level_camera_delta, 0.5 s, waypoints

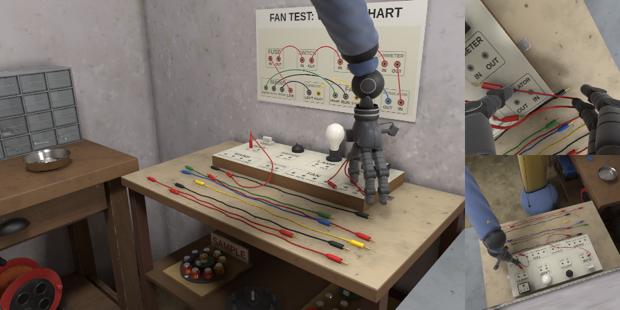R 326 430 983, 1 100 -5, 8 -5 -100, 121, tips 0 -67 177, 15 82 178, -15 70 181. Base. Camera 496, -1 32 95, 100 4 0

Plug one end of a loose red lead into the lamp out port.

R500506498496500500531t500480496i500496500m500528489 B500500500
